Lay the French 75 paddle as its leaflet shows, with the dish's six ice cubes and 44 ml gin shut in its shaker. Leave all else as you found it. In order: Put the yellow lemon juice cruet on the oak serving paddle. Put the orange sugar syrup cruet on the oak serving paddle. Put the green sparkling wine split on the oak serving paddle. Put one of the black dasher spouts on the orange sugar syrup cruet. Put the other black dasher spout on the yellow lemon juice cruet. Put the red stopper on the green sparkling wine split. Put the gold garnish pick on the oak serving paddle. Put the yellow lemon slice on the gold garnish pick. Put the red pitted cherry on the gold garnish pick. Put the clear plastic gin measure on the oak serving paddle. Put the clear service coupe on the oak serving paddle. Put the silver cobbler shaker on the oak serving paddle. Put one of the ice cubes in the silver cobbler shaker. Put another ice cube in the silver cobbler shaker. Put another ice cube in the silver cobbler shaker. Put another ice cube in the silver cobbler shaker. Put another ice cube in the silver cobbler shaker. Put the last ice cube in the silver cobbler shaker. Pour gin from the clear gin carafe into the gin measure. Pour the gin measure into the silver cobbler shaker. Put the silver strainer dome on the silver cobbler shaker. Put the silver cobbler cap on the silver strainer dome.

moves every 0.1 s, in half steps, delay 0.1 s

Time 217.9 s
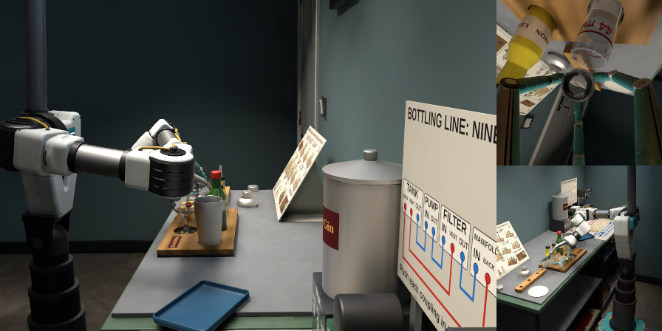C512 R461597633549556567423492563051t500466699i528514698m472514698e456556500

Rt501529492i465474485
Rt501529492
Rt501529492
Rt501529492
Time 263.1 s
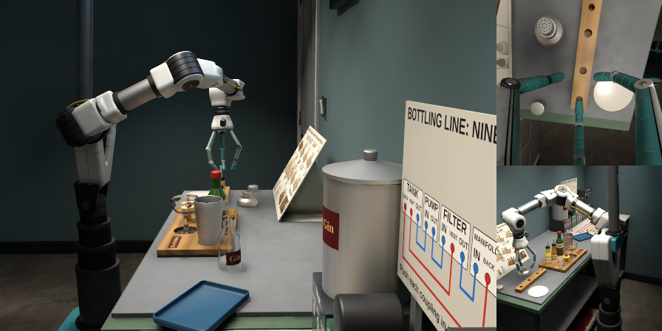C512 R479592677502599485410508542056t500466699i530517699m471517700e451501605

R575504402518516502500
R575506404516516500500
R569512412514516500500
R558518426512514500500e490526434
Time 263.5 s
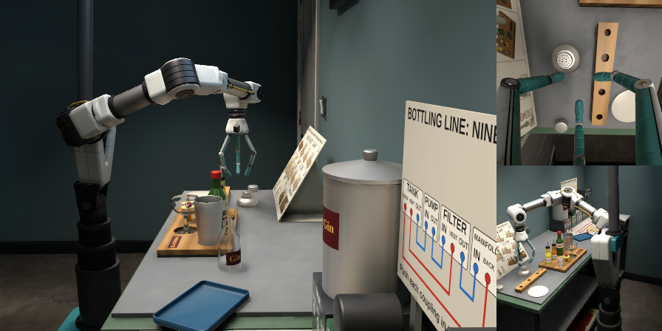C512 R493593660500600496415502552056t500465699i530517699m471517700e449507587

R536534452508510500500
R516542478
R502534498
hold
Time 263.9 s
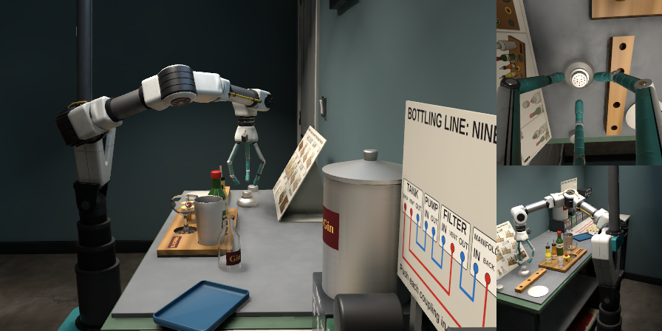C512 R498600654500600500417500556056t500465699i530517699m471517700e449511582

R498502502
hold
hold
hold
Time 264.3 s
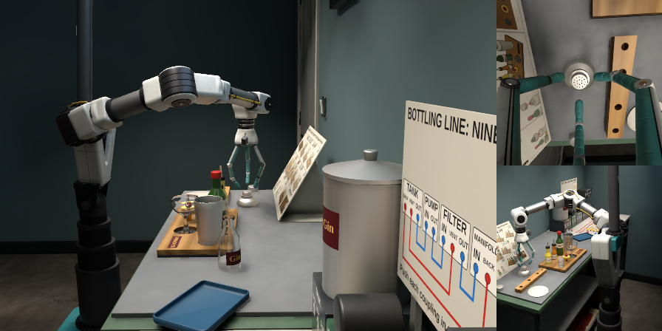C512 R498601654500600500417500556056t500465699i530517699m471517700e449511581

hold
R498496504
hold
hold
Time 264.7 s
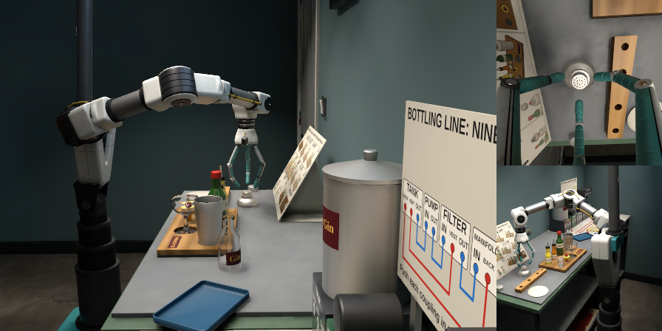C512 R498601654500600500417500556056t500465699i530517699m471517700e449511582

R498514504t500505500i496497500m505497500
R496528504
R496540506t500505500i496497500
R498538506t500504499i495497499m505497499
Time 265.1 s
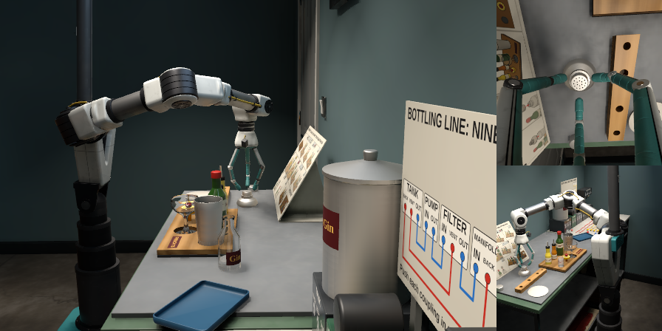C512 R498605655500600500417500556045t500471699i526515699m475514700e450513582

R498526504t500510498i487493497m513493497
Rt500500501i500500501m499500500
Rt500497501i504502501
Rt500502500i497498500m503498500
